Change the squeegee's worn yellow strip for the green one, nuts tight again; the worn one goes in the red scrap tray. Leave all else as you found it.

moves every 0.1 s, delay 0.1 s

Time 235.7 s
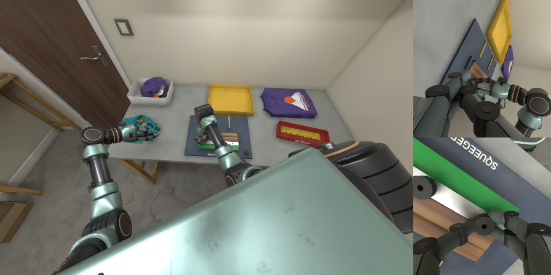C557 R498673356500600500407500464014t500484644i512516645m488516645e533623284 L438635348569550552540413530000t500472639i512477655m488481654e430620246

R500498498500557500500 Lt500495497
R500498499500558500500t500529484i500477490m500477490
R499498499500559500500 Li500506500
R499498499500558500500 Lt500496497m500505498
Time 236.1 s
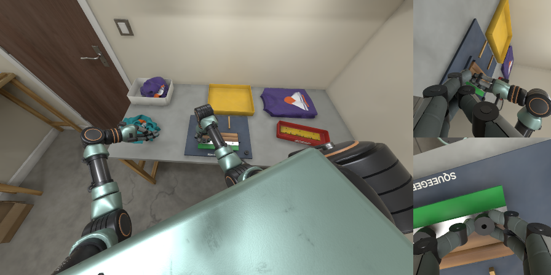C557 R498673356500600500412500547014t500484644i512516646m488516645e533623284 L438635348569550552540413530000t500472639i512477655m488481654e430620246

R499498498501557500500 Li500506501
R499498499501558500500t500528485i500478491m500478491
R499498499500557500500 Lt500495496i500506500
R499498499500558500500 Li500506499m500504500
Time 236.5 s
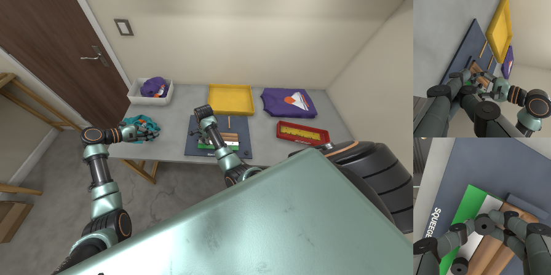C557 R498673355500600500478500598014t500484644i512516646m488516646e532623284 L438635348569550552540413530000t500473640i512476657m488482653e430620246

R499498499500557500500t500526486i500479490m500479490
R499498499500558500500t500525487i500480491m500480491 Lt500494496m500504501
R500498499500557500500 Li500507498
R500498499500558501500t500524488 Li500505498m500505501
